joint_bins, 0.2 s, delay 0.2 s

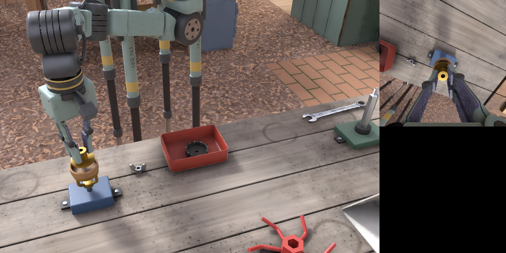R joints 80 107 -79 56 -81 109 -30, 624 -485 152, 0 0 -100, 15 -99 0, 20. Torso joints 606. Camera 1230 -616 648, -67 43 -61, 54 84 0

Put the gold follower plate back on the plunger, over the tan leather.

129 127 128 130 128 127 129 0 128
